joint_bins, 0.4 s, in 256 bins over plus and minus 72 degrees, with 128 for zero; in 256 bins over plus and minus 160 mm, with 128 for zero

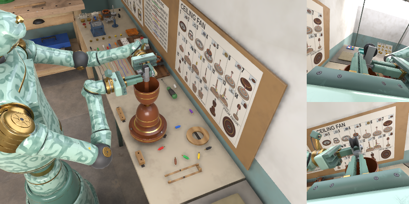R joints 48 10 -70 112 -7 -105 -78, 524 -2 372, 100 -2 1, -2 -100 -1, 10. L joints 58 12 -32 60 142 -83 129, 582 -4 386, 0 -100 1, -100 0 0, 2. Torso joints 415. Base. Camera 250 -867 1103, 26 67 -70, 93 -37 -1

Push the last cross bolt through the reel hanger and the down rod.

130 128 128 125 128 131 128 0 128 128 128 128 128 128 128 1 128 128 128 128
